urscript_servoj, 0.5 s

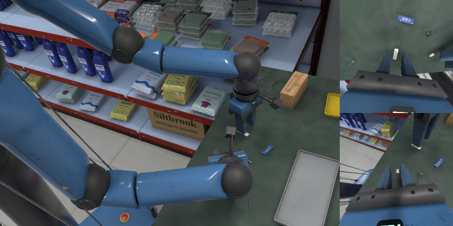R joints 15 6 86 52 -94 89, 490 -147 51, 15 77 -62, 98 -19 0, 27. L joints -29 43 41 0 -85 146, 596 -68 48, 0 0 -100, -89 -46 0, 30. Torso joints 771. Camera 306 -690 810, 8 71 -70, 95 -27 -16
servoj([0.2667, 0.0977, 1.5017, 0.9035, -1.6485, 1.5450]) # right
rq_move(181) # right
servoj([-0.5015, 0.7568, 0.7239, 0.0016, -1.4826, 2.5466]) # left
rq_move(173) # left
set_torso([0.771])

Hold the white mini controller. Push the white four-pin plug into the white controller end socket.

servoj([0.2421, 0.0987, 1.4472, 0.9018, -1.5955, 1.5158]) # right
servoj([-0.4999, 0.7813, 0.6159, 0.0016, -1.3992, 2.5449]) # left
